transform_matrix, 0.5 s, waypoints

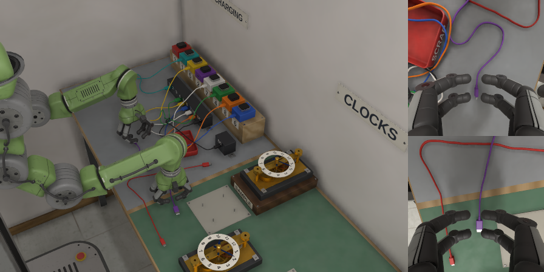R 450 -223 844, 1 14 -99, 99 -16 -1, 16, tips 19 -16 131, 18 16 131, -18 16 131, -18 -16 131. L 466 85 847, 3 -16 -99, -99 -15 0, 16, tips 18 16 130, 18 -16 130, -18 -16 130, -18 16 130. Base. Camera 89 -1087 1966, 36 64 -68, 87 -49 -1
right matrix: 0.156 0.988 0.014 0.450 0.977 -0.157 0.144 -0.223 0.145 -0.009 -0.989 0.844; gripper: 0.016; thumb: 0.019 -0.016 0.131; index: 0.018 0.016 0.131; middle: -0.018 0.016 0.131; ring: -0.018 -0.016 0.131
left matrix: 0.143 -0.989 0.026 0.466 -0.977 -0.146 -0.156 0.085 0.158 -0.004 -0.987 0.847; gripper: 0.016; thumb: 0.018 0.016 0.130; index: 0.018 -0.016 0.130; middle: -0.018 -0.016 0.130; ring: -0.018 0.016 0.130
base: 0.000 0.000 0.000

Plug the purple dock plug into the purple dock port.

right matrix: 0.178 0.984 0.028 0.462 0.971 -0.180 0.155 -0.211 0.157 0.000 -0.988 0.844; ring: -0.018 -0.017 0.131
left matrix: 0.143 -0.989 0.027 0.466 -0.977 -0.145 -0.156 0.085 0.158 -0.004 -0.987 0.847; thumb: 0.018 0.015 0.130; index: 0.018 -0.016 0.131; ring: -0.018 0.017 0.131
